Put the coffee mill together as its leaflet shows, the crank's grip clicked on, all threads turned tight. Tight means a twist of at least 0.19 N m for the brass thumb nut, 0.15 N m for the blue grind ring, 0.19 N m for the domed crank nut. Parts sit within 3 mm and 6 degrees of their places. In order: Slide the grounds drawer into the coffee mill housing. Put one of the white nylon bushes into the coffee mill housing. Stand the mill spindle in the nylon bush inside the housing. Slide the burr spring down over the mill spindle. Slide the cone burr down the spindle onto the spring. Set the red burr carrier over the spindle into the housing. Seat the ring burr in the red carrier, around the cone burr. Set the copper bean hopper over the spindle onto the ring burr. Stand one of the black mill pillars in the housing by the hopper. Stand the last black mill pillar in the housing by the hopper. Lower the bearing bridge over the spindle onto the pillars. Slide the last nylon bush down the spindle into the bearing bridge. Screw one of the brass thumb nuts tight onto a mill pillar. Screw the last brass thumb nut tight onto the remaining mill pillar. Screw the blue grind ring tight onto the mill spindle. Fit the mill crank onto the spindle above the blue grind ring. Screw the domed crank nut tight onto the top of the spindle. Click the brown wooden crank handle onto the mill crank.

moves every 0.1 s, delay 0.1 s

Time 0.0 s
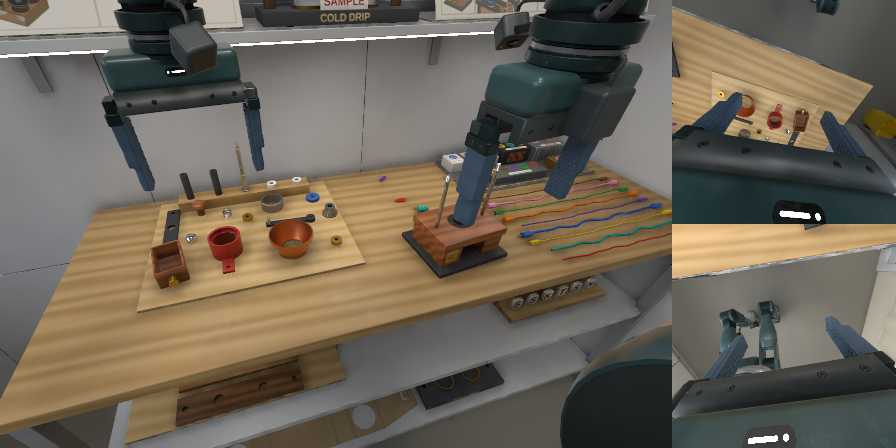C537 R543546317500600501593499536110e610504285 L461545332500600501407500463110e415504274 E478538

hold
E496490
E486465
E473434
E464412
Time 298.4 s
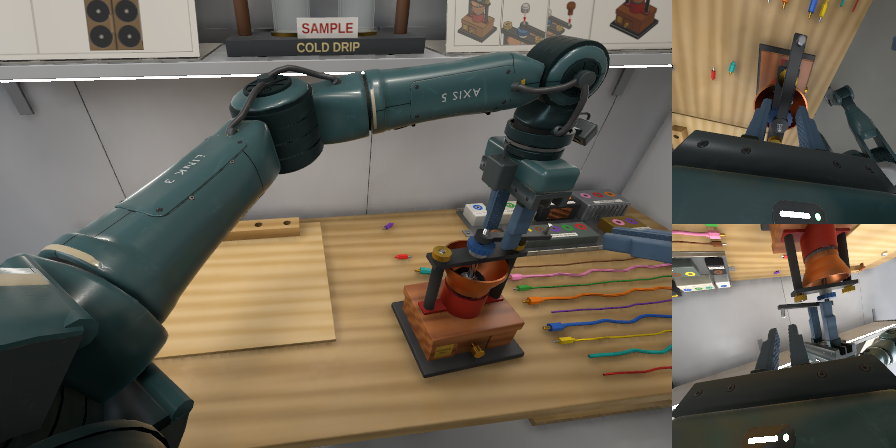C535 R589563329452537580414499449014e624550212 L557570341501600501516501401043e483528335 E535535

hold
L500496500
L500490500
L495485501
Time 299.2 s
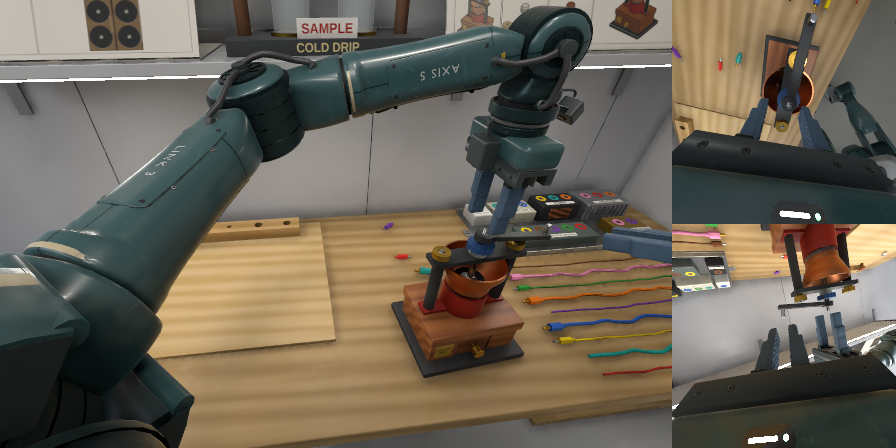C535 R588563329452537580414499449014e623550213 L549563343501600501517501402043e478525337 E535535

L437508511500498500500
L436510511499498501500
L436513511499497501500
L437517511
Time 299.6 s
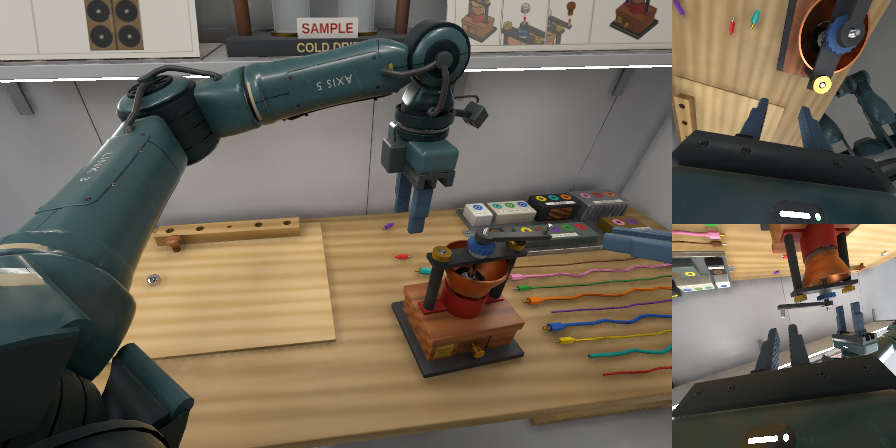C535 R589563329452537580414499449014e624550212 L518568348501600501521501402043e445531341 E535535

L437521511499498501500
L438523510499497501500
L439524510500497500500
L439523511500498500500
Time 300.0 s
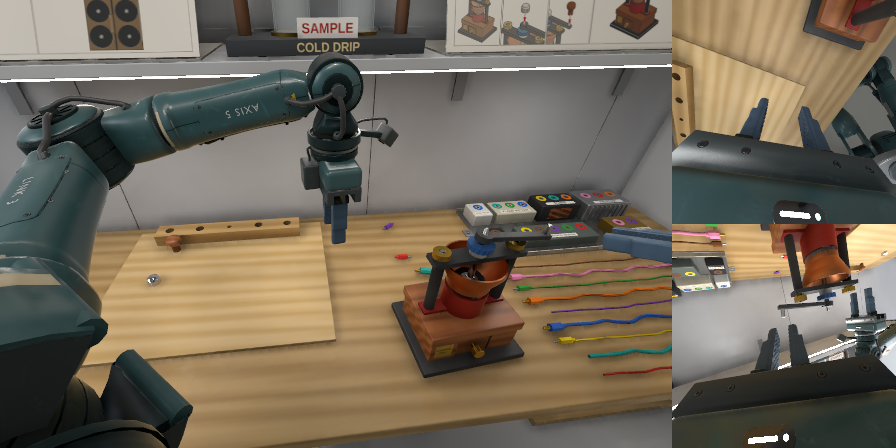C535 R589563329452537580414499449014e624550212 L495576353501600501525501403043e426536337 E535535

L440523511500498501500
L439523510499498501500
L438523511500497500500
L438523511500497500500
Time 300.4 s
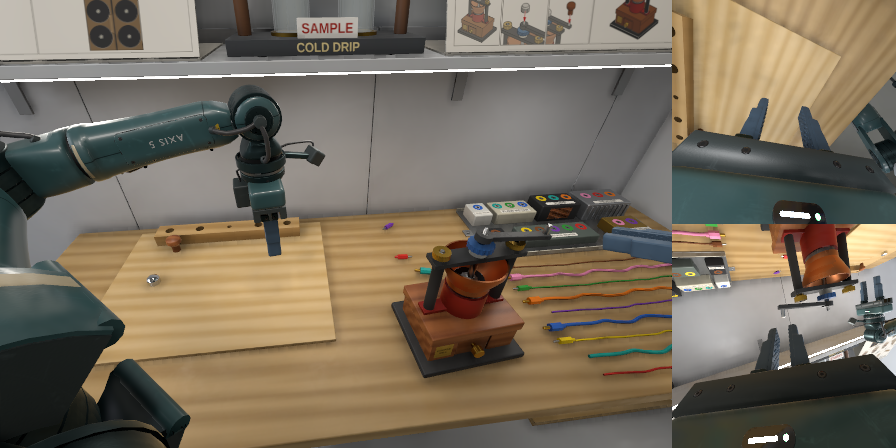C535 R588563329452537580414499449014e624550212 L468586357501600500527500404043e404541325 E535535

L439524511500498501500
L440524511500498501500
L440523511500497500500
Re500500499 L438523511500497500500e483502473
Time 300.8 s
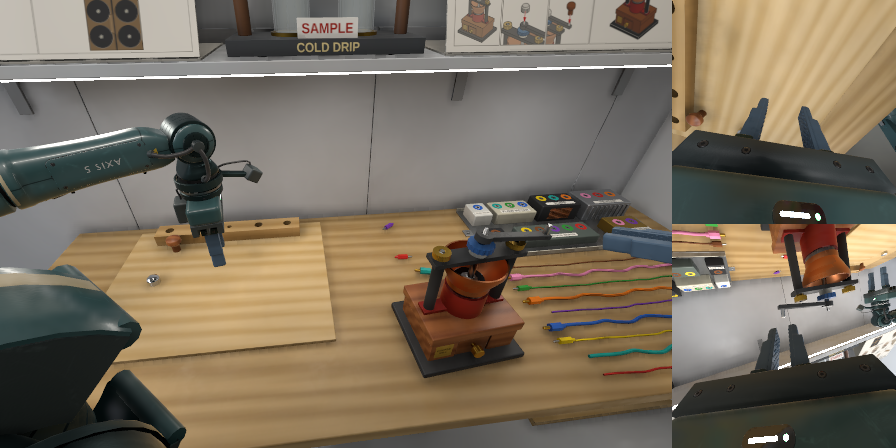C535 R589563329452537580414499449014e624550212 L442597362500600501531500405043e391542310 E535535

L438523511500498500500e486502477
L441522511500498500500e490501483
L443522510500497501500e493499488
L454518508e496499493
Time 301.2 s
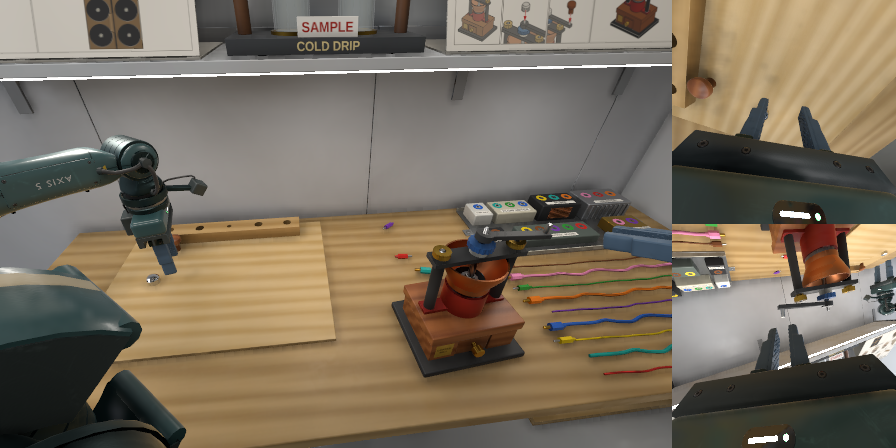C535 R589562329452537580414499449014e624549212 L416606367501600500535500406043e385542300 E535535

L468512505e497500497
L483506503
L494502502
L499500501500499500500
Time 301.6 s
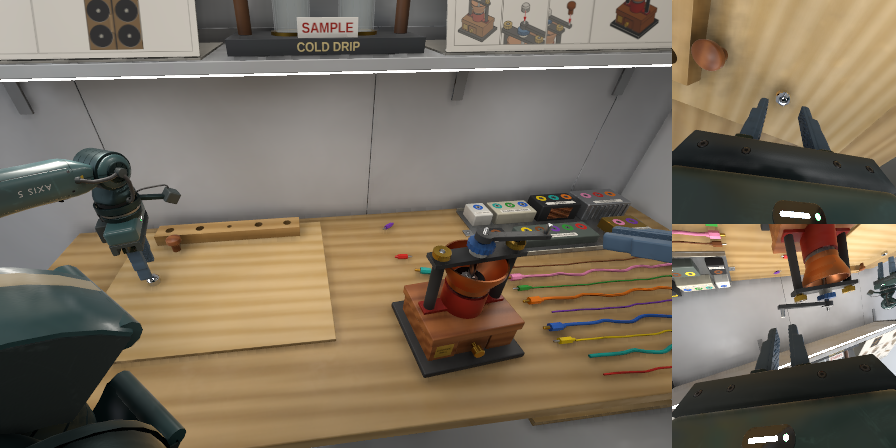C535 R589563329452537580414499449014e624549212 L404611369500600500536500407043e384542298 E535535

hold
L501500500
L501503500
L501506500
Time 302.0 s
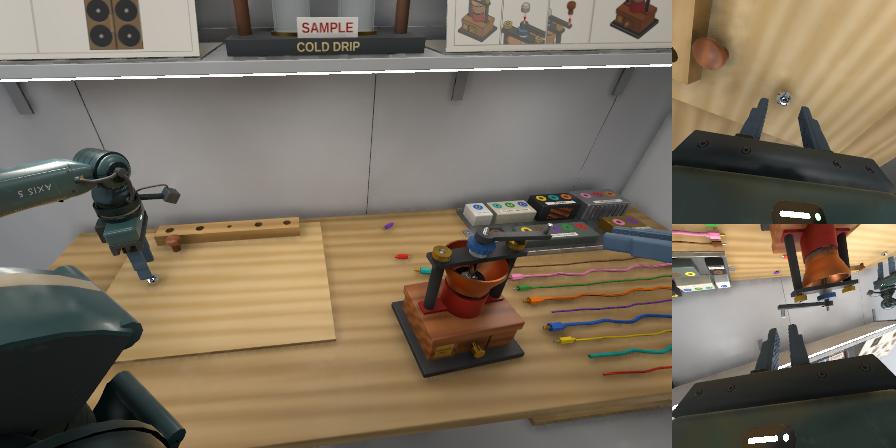C535 R589563329452537580414499449014e624549212 L404611369500600500536500407043e384542298 E535535

L500512500
L501519501
L501519501
L501514500
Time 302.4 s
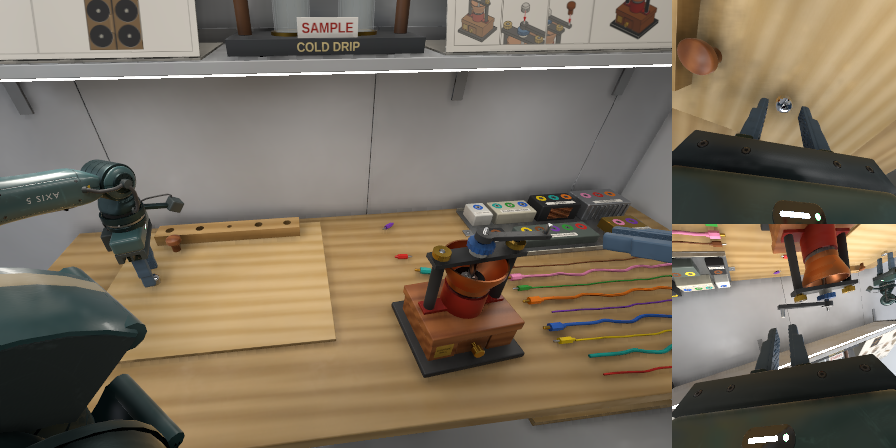C535 R588563329452537580414499449014e624549212 L404618370500600500536500407043e384542300 E535535

L500508500
hold
hold
R500500500500500500486 L500500500500500500460
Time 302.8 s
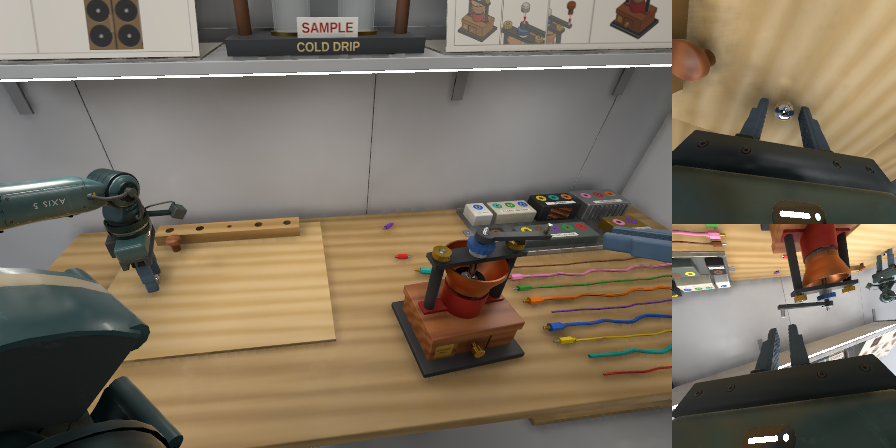C535 R588563329452537580414499449014e624549212 L404620370500600500536500407043e385542301 E535535

L500500500500500500460
L500500500500500500460
hold
hold
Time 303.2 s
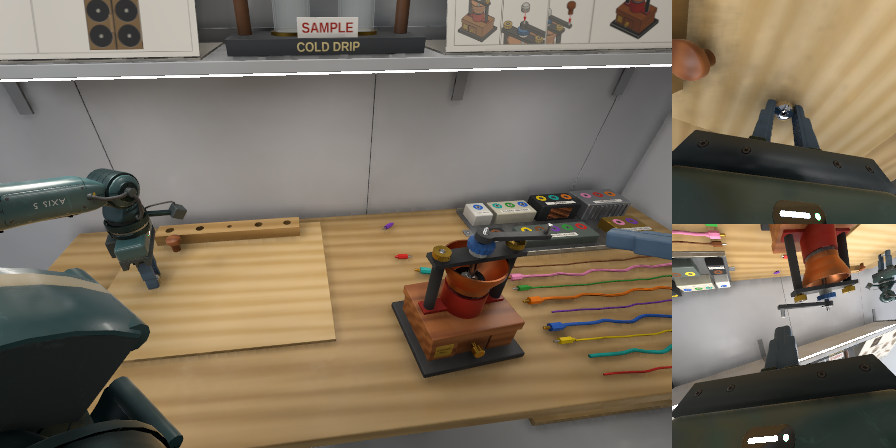C535 R589563329452537580414499449000e624549212 L404620370500600500536500407024e385542301 E535535

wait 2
R499500501 L500496500
R498501504 L500490500
R496503508 L504483499500498500500
R493506512 L511478498500496500500
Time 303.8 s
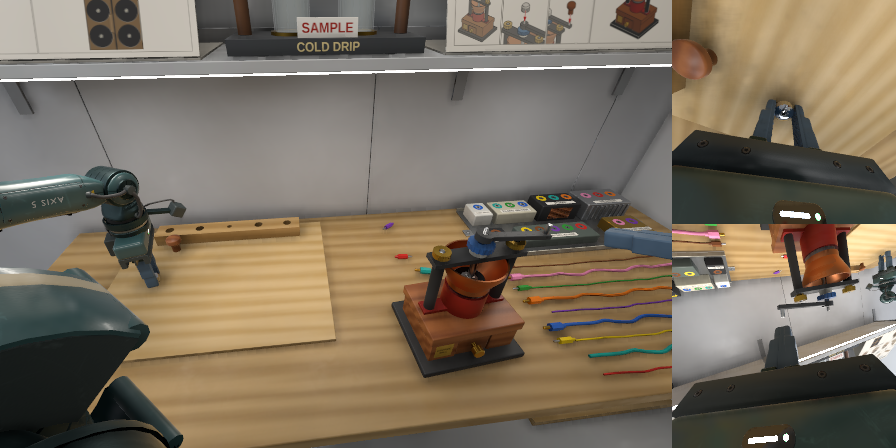C535 R588563330452537580414499449000e624549213 L404619370500600500536500407024e385542300 E535535

R491507515 L524476495500490500500
R490507516 L540478492500483500500
R490507515 L552479490500478501500
R492507514 L558479489500476500500
